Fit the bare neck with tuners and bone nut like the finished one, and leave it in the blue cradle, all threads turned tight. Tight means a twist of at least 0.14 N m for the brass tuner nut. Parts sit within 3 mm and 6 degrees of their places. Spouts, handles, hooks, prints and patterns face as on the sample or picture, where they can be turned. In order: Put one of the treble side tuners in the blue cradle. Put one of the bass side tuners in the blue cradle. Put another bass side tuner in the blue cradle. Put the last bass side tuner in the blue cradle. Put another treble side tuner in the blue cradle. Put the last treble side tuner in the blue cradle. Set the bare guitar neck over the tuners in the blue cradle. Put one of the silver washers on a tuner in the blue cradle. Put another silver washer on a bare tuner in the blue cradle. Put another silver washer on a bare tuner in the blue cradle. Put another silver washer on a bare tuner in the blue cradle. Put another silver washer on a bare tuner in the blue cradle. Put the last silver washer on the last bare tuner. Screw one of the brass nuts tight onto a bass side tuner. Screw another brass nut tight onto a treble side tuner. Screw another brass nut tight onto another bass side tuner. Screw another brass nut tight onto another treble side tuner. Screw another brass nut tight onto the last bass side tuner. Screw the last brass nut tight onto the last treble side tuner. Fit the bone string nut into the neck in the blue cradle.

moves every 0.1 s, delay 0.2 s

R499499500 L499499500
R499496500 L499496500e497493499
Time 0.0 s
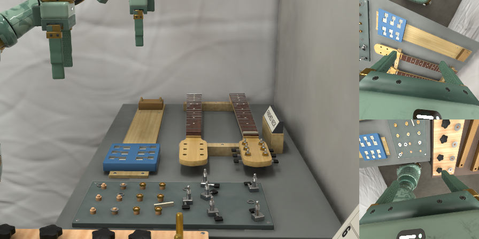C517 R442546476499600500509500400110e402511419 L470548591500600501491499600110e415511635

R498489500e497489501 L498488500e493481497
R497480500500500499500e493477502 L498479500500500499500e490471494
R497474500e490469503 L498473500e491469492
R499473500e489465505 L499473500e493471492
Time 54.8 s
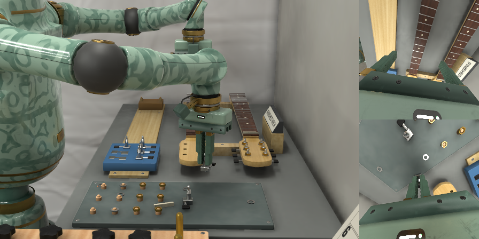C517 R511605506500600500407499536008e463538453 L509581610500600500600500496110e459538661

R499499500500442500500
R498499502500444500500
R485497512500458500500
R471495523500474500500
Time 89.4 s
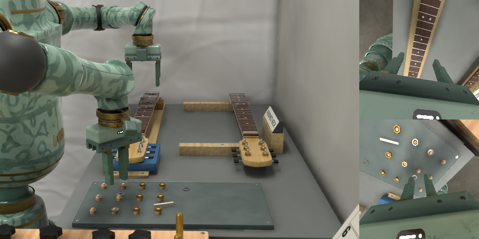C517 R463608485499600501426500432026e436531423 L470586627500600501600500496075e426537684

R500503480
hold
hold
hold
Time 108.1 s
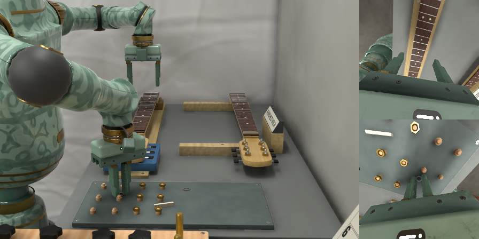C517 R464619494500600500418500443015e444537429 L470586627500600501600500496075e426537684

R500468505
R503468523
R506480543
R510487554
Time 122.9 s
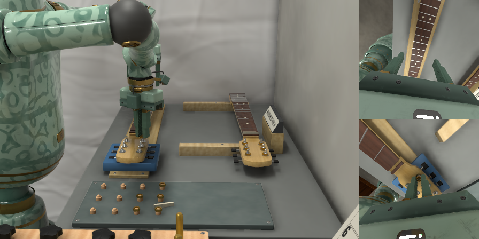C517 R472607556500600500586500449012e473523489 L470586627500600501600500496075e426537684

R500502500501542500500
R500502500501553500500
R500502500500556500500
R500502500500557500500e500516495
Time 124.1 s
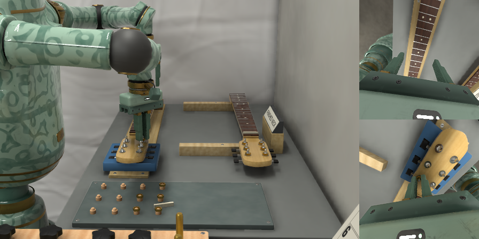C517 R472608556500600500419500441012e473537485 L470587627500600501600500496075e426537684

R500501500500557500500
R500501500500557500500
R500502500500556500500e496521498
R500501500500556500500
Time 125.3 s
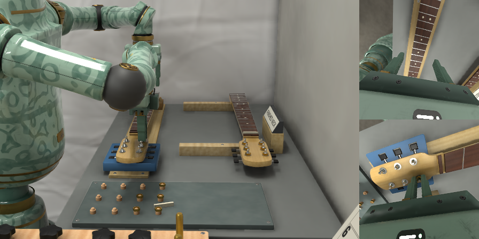C517 R472608556499600501519500598012e469554483 L470586627500600501600500496075e426537684

R500501500500556500500e499501500
R500501500500556500500e499502500
R500501500500556500500e500501500
R500501500500556500500
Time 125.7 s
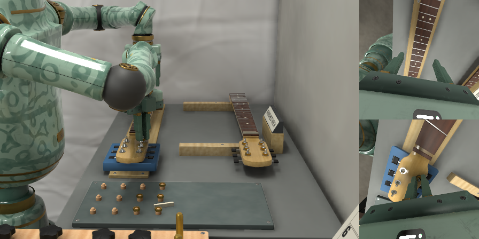C517 R472608556500600500583500555012e469554483 L470586627500600501600500496075e426537684

R500501500500556500500
R500501500501556500500
R500501500501552500500
R500501500500534500500
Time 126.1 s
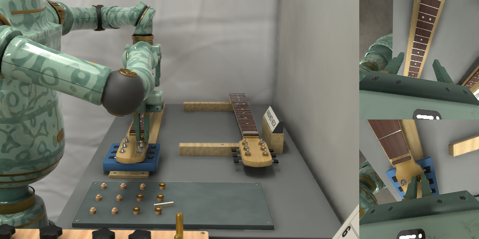C517 R472608556500600500598500479012e468557484 L470586627500600501600500496075e426537684

R500501500500514500500
hold
hold
R500501500500500500510
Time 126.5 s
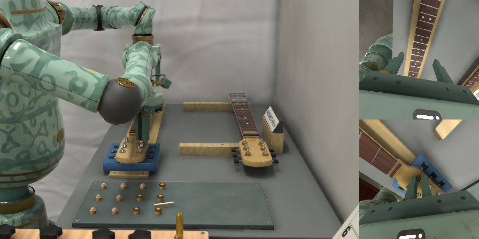C517 R472608556500600500582500443012e467562484 L470586627500600501600500496075e426537684

R500501500500500500508
R500500500500496500500
R500499500500477500500
R500499500500456500500
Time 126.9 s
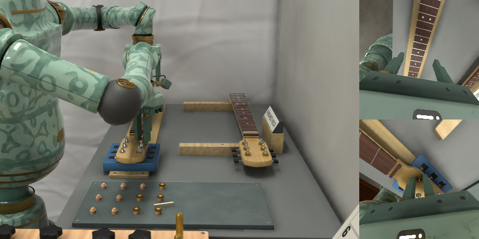C517 R472608556500600500582501443020e467562484 L470587627500600501600500496075e426537684

R500500500500444500500
R500500499500442500500
R500499499500442500500
R499499500500442500500
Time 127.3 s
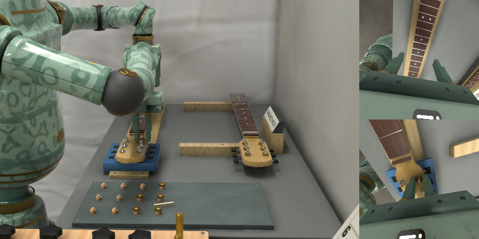C517 R472608556499600500600501502020e469557484 L470586627500600501600500496075e426537684

R499499500500441500500
R500499500500441500500
R500499500500442500500e503485501
R500499500500442500500
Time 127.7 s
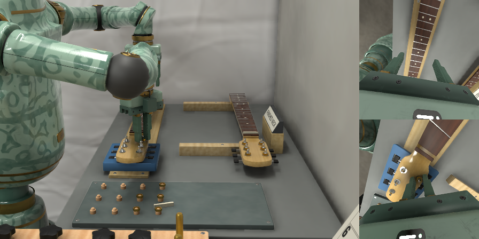C517 R472608556499600500565500576020e471549484 L470586627500600501600500496075e426537684

R499499500500442500500
R499499500500442500500
R499500500500442500500
R500500500500442500500
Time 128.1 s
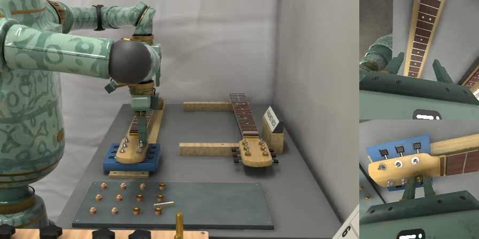C517 R472608556500600500488500599020e472542484 L470586627500600501600500496075e426537684

R500499499500442500500
R500499499500442500500
R499499500500441500500
R500499500500442500500
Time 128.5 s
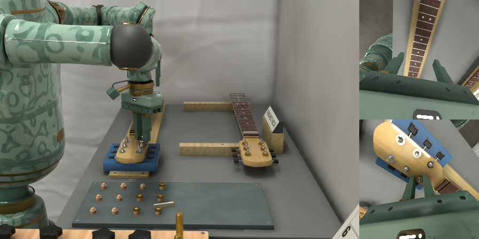C517 R472608556500600500418500557020e473535486 L470586627500600501600500496075e426537684

R500500500500442500500
R499500500500442501500
R499499500500441500500
R500499500500442500500
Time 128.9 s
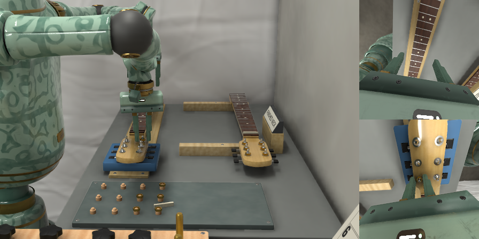C517 R472608556500600500403500478020e473528487 L470586627500600501600500496075e426537684

R500499500500442500500
R500500500500442500500
R499500499499441500500e499492504
R499499499499441500500
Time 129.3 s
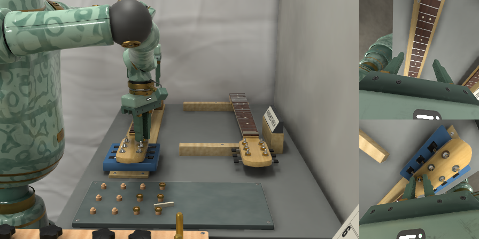C517 R472608556500600501451500413020e473523489 L470586627500600501600500496075e426537684

R499499500500442500500
R500500500500442500500
R500500500500442500500
R500499500500445500500
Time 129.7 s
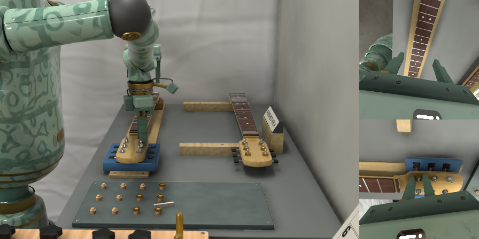C517 R472608556500600500532500405020e472520491 L470586627500600501600500496075e426537684

R500499500500465500500
R499499500500486500500
hold
R500500500500500500480
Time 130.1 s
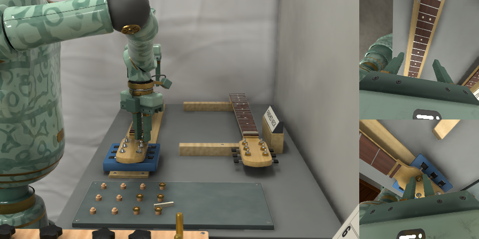C517 R472608556500600500582501442020e472517492 L470586627500600501600500496075e426537684

hold
hold
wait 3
R500500499500523500500
R500500499500546500500
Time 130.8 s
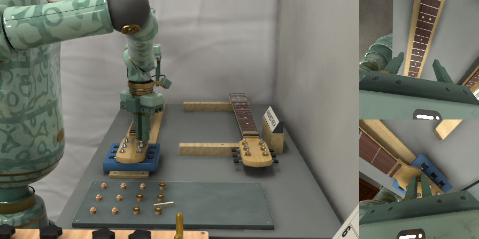C517 R472608556499600500582501443012e472517493 L470586627500600501600500496075e426537684

R500500500500557500500
R500500500500558500500
R500500500500558500500
R500500500500558500500e502512494
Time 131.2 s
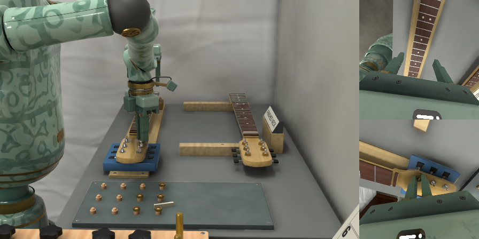C517 R472608556500600500543500410012e472519492 L470586627500600501600500496075e426537684

R500500500500558500500
R500500500500558500500
R500500500500558500500
R500500500500558499500
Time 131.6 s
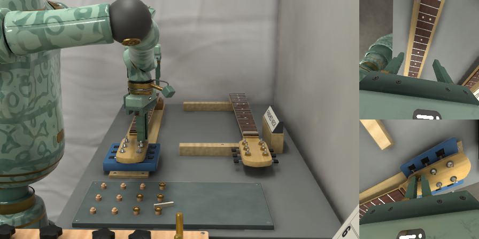C517 R472608556499600500462500408012e473523490 L470587627500600501600500496075e426537684

R500500500500557499500
R500500500501557500500
R500500500501558500500
R500500500500558500500
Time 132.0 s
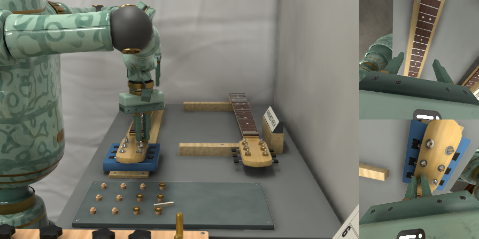C517 R472608556500600500406499466012e473527488 L470586627500600501600500496075e426537684

R500500500500558500500
R500500500500558499500e499517495
R500500500500558499500
R500500500500557500500
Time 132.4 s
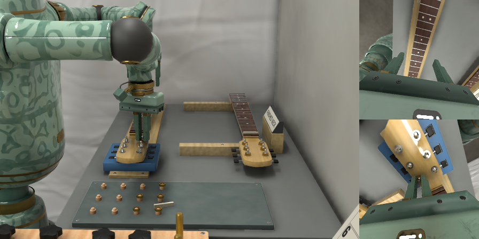C517 R472608556499600500411499546012e473532486 L470586627500600501600500496075e426537684

R500500500500557500500
R500500500500558500500
R500500500500558499500
R500500500500558499500
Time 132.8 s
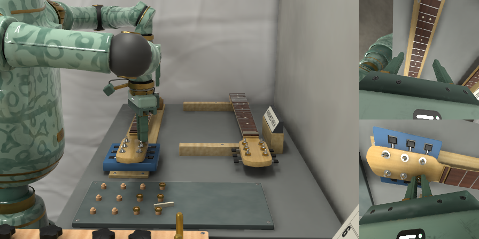C517 R472608556499600500473500596012e472539485 L470586627500600501600500496075e426537684

R500500500500558500500
R500500500501558500500
R500500500500557500500
R500500500500557500500
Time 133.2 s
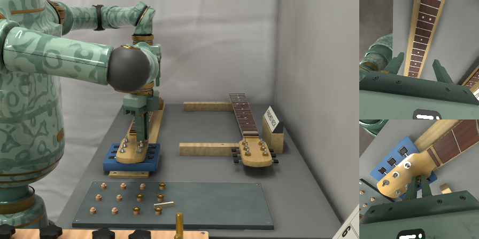C517 R472608556499600500554500584012e471546484 L470586627500600501600500496075e426537684

R500500500500558500500
R500500500500558499500
R500500500500558500500
R500500500500554500500
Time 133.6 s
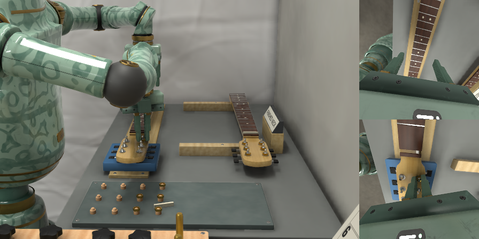C517 R472608556499600500598501517012e469554483 L470586627500600501600500496075e426537684

R500500500500535500500
hold
hold
hold
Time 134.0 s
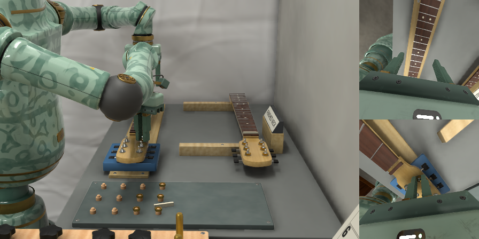C517 R472608556499600500586501449012e467560484 L470586627500600501600500496075e426537684

R500500500500500500510
R500500500500500500508
hold
R499499500
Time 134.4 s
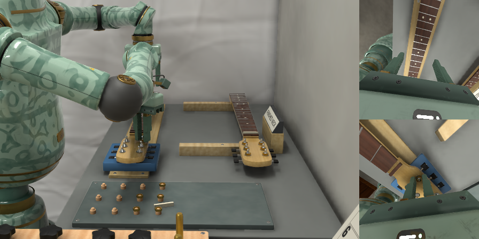C517 R472608556499600500585501447022e467560484 L470586627500600501600500496075e426537684

R499499500500487499500
R499499500500465499500e503492499
R500500500500448500500
R500500500500443501500
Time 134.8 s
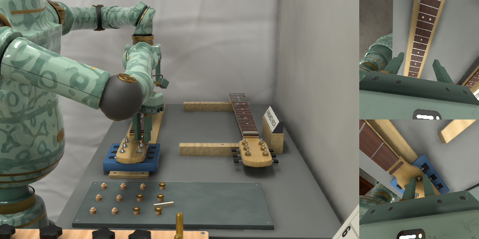C517 R472608556500600500591500459020e467560484 L470586627500600501600500496075e426537684

R500499500500442500500
R499499499500442500500
R499499499500442500500
R500499500500442500500
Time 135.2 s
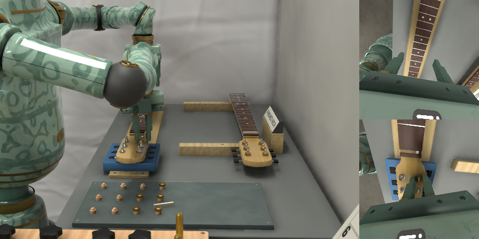C517 R472608556500600500592500539020e470553483 L470586627500600501600500496075e426537684

R500500500500442500500
R500500500500442500500
R499499500500442500500
R499499500500441500500
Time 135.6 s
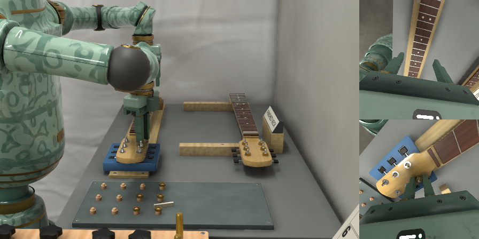C517 R472609556499600500533500594020e472545484 L470586627500600501600500496075e426537684

R499500500500441500500
R500500500500442500500
R500499500500442500500
R500499500500442500500
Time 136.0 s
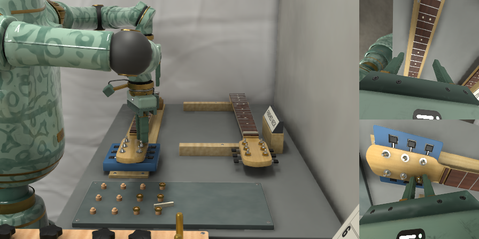C517 R472609556500600500452500588020e473538485 L470586627500600501600500496075e426537684

R500500499500442500500
R500500499500442500500
R499499500500442500500
R499499500500441500500e500491504
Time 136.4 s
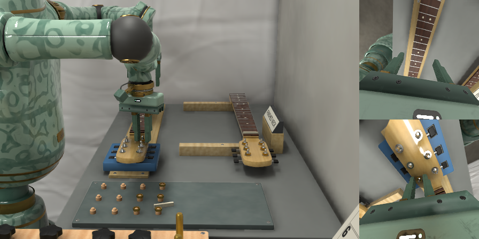C517 R472609556500600500403500523020e473531487 L470586627500600501600500496075e426537684

R500499500500442500500
R500499500500442500500
R500499500500442500500
R499500500500442500500
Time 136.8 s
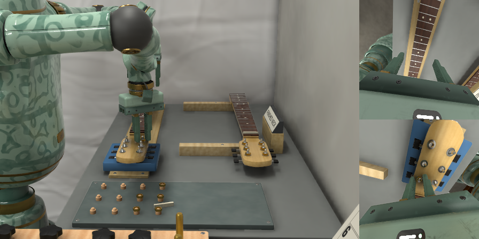C517 R472609556500600500418500443020e473526488 L470587627500600501600500496075e426537684

R499500500500441500500
R500500499499441500500
R500499499499442500500
R500499500500442500500
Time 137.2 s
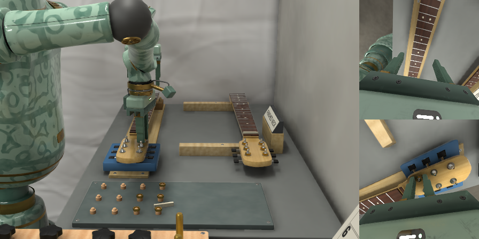C517 R472609556500600500487500401020e472522490 L470586627500600501600500496075e426537684

R499499500500442500500
R499500500500442500500
R500500500500454500500
R500500500500476500500
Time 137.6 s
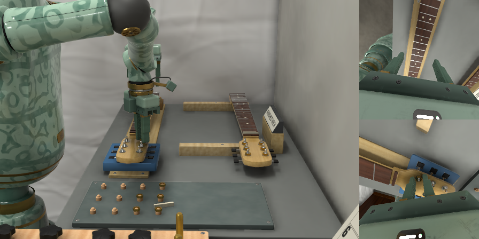C517 R472609556500600500565500424020e472518492 L470586627500600501600500496075e426537684

hold
hold
R499499500499500500480
hold
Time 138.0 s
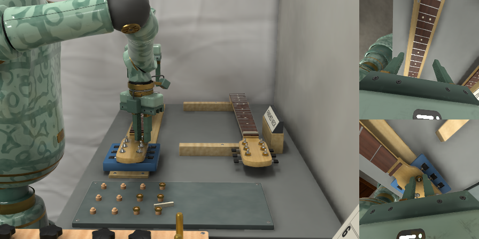C517 R472609556500600500585501448020e472517493 L470586627500600501600500496075e426537684

R500499500500500500500
hold
hold
hold
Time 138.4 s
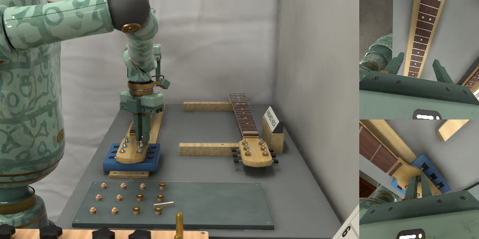C517 R472609556499600500585500448012e471517493 L470586627500600501600500496075e426537684

R500499500500523500500
R500499500500545500500
R500499500500556500500
R500499500500556500500
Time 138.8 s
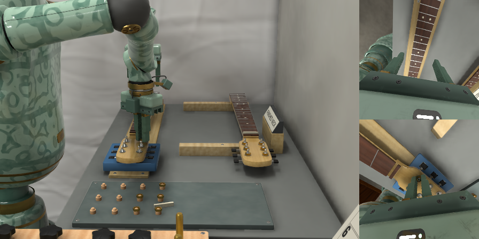C517 R472609556499600500573500431012e472517493 L470586627500600501600500496075e426537684

R500499500500556499500e502511493
R500499500500557499500
R500499500501557500500
R500499500501556500500
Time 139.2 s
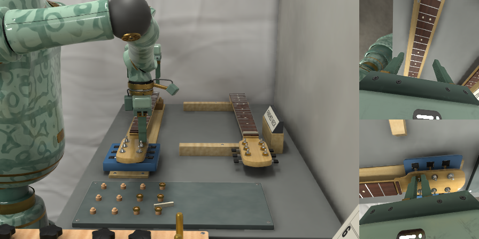C517 R472609556500600500501500400012e472520491 L470586627500600501600500496075e426537684

R500499500500556500500
R500499500500557499500
R500499500500557499500
R500499499500556500500
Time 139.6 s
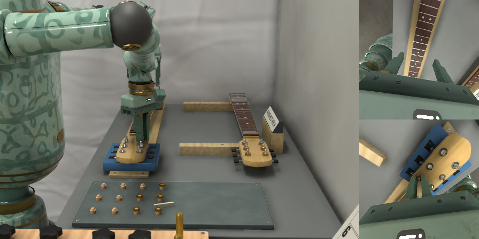C517 R472609556499600500428499431012e473525489 L470586627500600501600500496075e426537684

R500499499500556500500
R500499500500556499500
R500499500500557499500
R500499500500555500500
